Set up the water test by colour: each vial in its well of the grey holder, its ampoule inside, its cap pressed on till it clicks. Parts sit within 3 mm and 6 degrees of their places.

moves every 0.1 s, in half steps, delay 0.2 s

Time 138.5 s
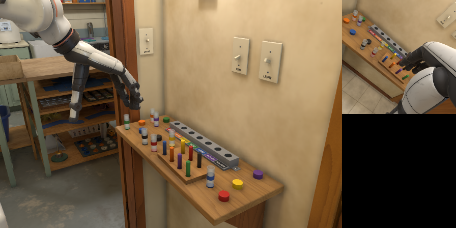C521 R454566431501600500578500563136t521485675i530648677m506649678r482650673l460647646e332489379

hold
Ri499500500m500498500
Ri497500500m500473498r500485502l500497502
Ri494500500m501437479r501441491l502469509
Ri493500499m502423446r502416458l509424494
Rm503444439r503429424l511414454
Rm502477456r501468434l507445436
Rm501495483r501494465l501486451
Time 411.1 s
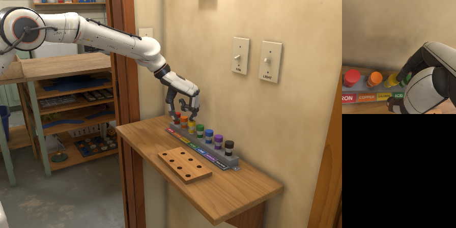C521 R512604508500600500600500505024t521535676i522598678m509562606r486557594l470555585e407514432

R496532498
R494534498i499502501
Ri499504502
hold
Ri500505502
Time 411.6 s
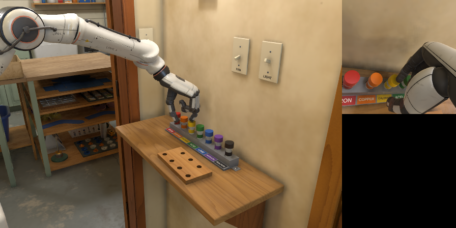C521 R513605508503600500600497505023t521535676i521596677m509562606r486557594l470555585e406513432

Ri500506502
R493518495i500507502
R493496495
R500480489i499507502
R511474479
R521476467i500498499
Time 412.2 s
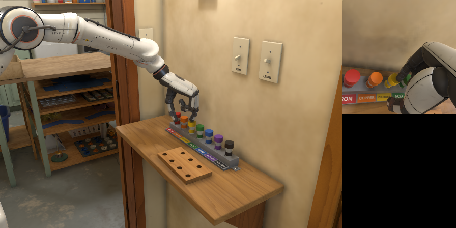C521 R512604507502600499600498504026t521535676i522601679m509562606r486557594l470555585e406513432

R526488455i500496498
R525500456
R521508467
R512514481i500499500
R504522491
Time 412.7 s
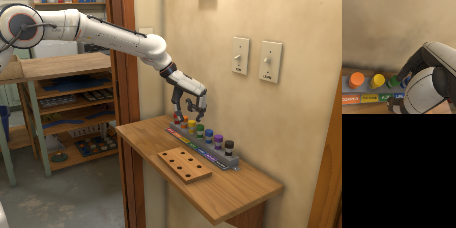C521 R518601499500600499600500504025t521535676i521599678m509562606r486557594l470555585e408512427

R500524496
R496522498
R496526498
R496532498i500502501
R495534496
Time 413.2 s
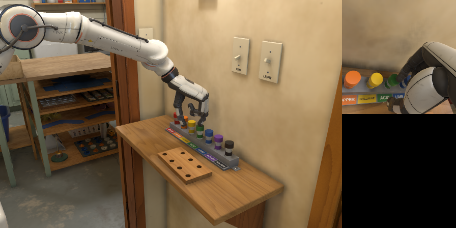C521 R520604497502600500600498505024t521535676i522597677m509562606r486557594l470555585e409512427

hold
Ri499504502
Ri499505502
Ri499506502
R493518497
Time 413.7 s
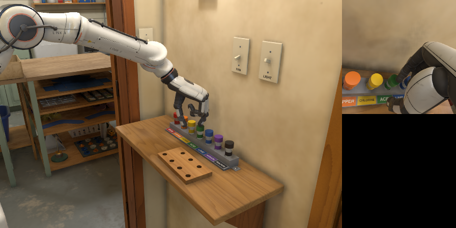C521 R520605497504600500600496505023t521535676i521596677m509562606r486557594l470555585e409512427

R493494495i500506502
R500480489i500506501
R509474478
R519476465i500498499
R524486454i500496499
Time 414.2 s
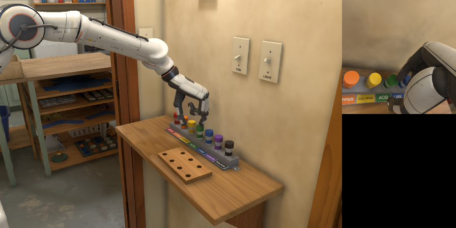C521 R520603496501600499600499504026t521535676i521602679m509562606r486557594l470555585e409512426

R526500455
R519508465
R511516479
R502522490
R499524497
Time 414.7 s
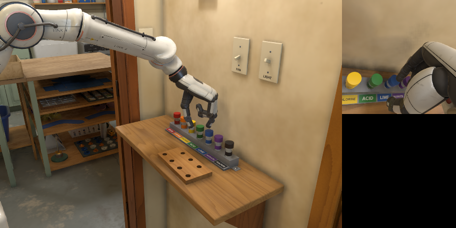C521 R526601486500600499600500505025t521535676i522599678m509562606r486557594l470555585e411511422

R498522499
R496526498
R496530498
R494532498
hold
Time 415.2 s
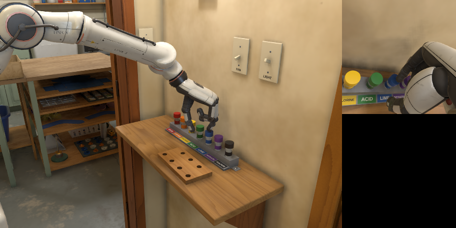C521 R527605485502600500600498505024t521535676i522597677m509562606r486557594l470555585e411511422

Ri500504501
Ri499505502
hold
R493518495i499506502
R493494495
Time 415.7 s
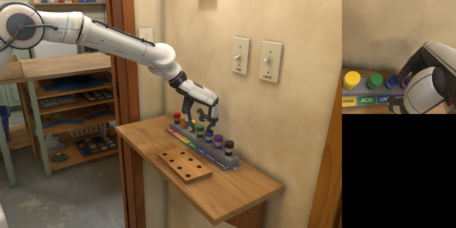C521 R527605485504600500600496505023t521535676i522596677m509562606r486557594l470555585e411511422

R498480488
R509474478i500503501
R519476465i500499500
R524488454i500497499
R523500456
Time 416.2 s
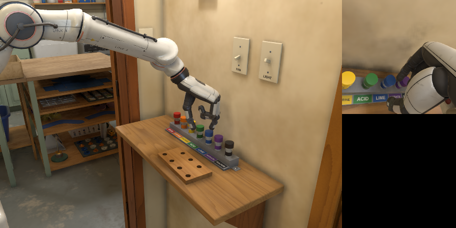C521 R528601482501600499600499504026t521535676i521602679m509562606r486557594l470555585e411510421

R519506467
R511516481
R504522491
R497524497
R496520498
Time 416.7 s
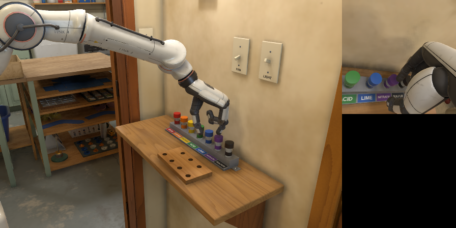C521 R534603473500600499600500505025t521535676i521599678m509562606r486557594l470555585e414511417

R496526498
R496532500
R494532499i500502501
hold
Ri500504502
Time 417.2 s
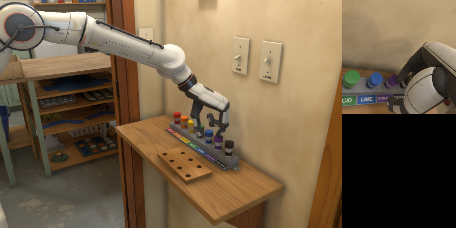C521 R534605473503600500600497505023t521535676i521596677m509562606r486557594l470555585e414511418

Ri500505502
Ri500506502
R493528497
R493510497i500506502
R493488495i500506502
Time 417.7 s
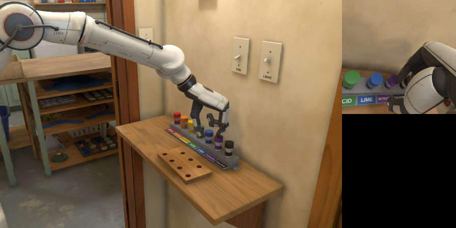C521 R534605473504600500600496504023t521535676i522596677m509562606r486557594l470555585e414511418

R504476486i499505501
R514472473i499501500
R521482461i500497499
R526494455
R524504460i500497499
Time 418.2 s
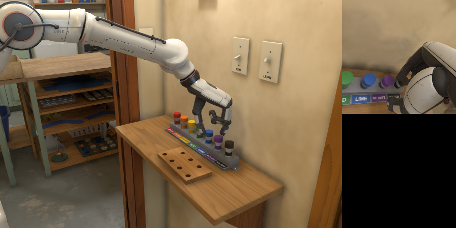C521 R536600469501600499600499505026t521535676i521602679m509562606r486557594l470555585e414510416

R517510470
R506518485
R501522494
R498524499
R498522499
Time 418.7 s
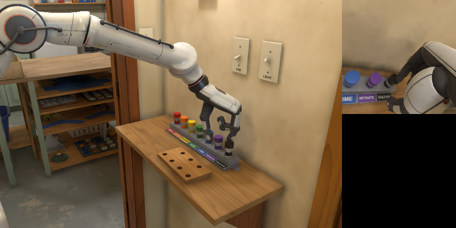C521 R541604462500600499600500505025t521535676i522599678m509562606r486557594l470555585e417512413

R496528498
R494534498
Ri500503501
Ri499505501
Ri499506502
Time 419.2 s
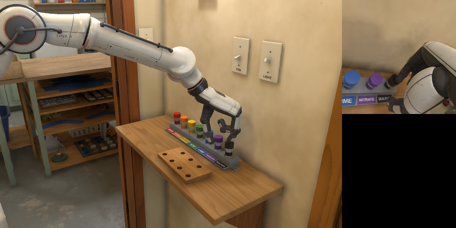C521 R542605462503600500600497505023t521535676i522595677m509562606r486557594l470555585e417512413

hold
R491528496t500497500i499510502
R485508494t500491500i500518502
R479482489t500486500i500526501
R467462479t500485500i500529500
R456448470i500512499
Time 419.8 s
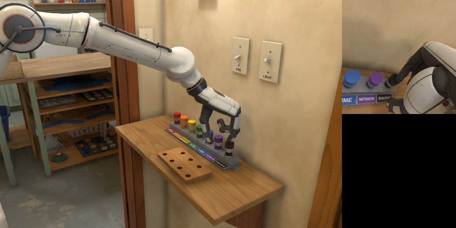C521 R541604462503600500600497505028t521531676i521600678m509562606r486557594l470555585e416511413

R443438465i500498499
R440438463i500491500
R438438462
R440442463
R448450469
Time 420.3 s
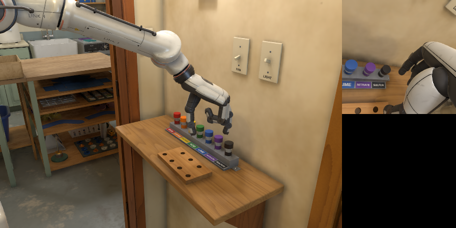C521 R530593455501600500600499504054t521517676i521621678m509562606r486557594l470555585e404500407

R459458474
R471472481
R481482488
R490492493
hold
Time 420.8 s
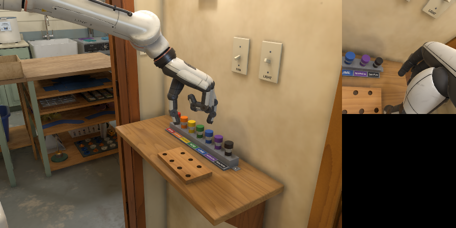C521 R516580447501600500600499504052t521516676i521617678m509562606r486557594l470555585e391491400

hold
hold
hold
hold
R496498500
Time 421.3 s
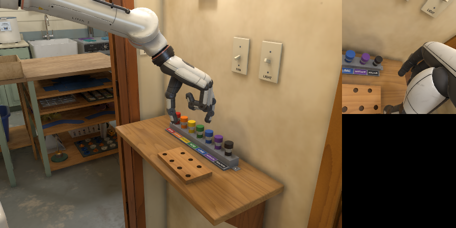C521 R515579446500600499600500504052t521516676i521617678m509562606r486557594l470555585e390491400

hold
hold
hold
hold
hold
hold
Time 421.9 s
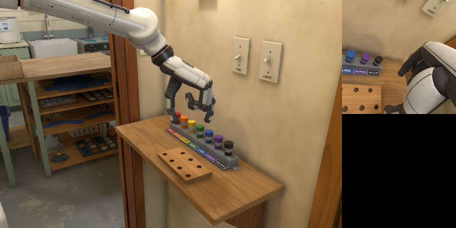C521 R515579446500600499600500504052t521516676i521617678m509562606r486557594l470555585e390491400

hold
hold
hold
hold
hold
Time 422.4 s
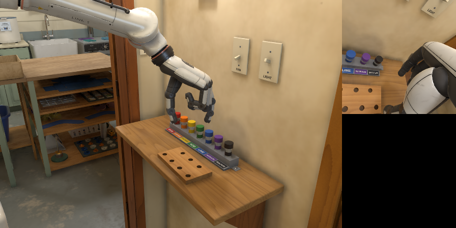C521 R515579446500600499600500504052t521516676i521617678m509562606r486557594l470555585e390491400

done
